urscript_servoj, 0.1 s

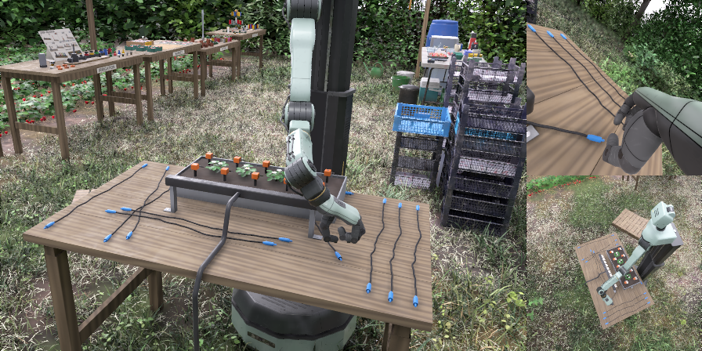R joints -29 28 58 40 -86 -92, 486 384 819, -3 5 -100, -47 88 6, 10, tips 22 36 129, 24 77 131, 8 52 89, -13 49 79. Torso joints 734. Base. Camera 1612 797 1507, -79 -48 -38, -53 84 3
servoj([-0.5125, 0.4846, 1.0053, 0.7037, -1.4974, -1.6031])
rq_move(234)
set_thumb([0.022, 0.036, 0.129])
set_index([0.024, 0.077, 0.131])
set_middle([0.008, 0.052, 0.089])
set_ring([-0.013, 0.049, 0.079])
set_torso([0.734])
set_base([0.000, 0.000, 0.0000])

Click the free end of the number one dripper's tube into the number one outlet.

servoj([-0.5114, 0.4931, 0.9605, 0.7045, -1.4875, -1.6472])
rq_move(233)
set_thumb([0.022, 0.035, 0.129])
set_index([0.024, 0.076, 0.131])
set_ring([-0.013, 0.048, 0.079])
set_base([0.000, 0.000, -0.0003])
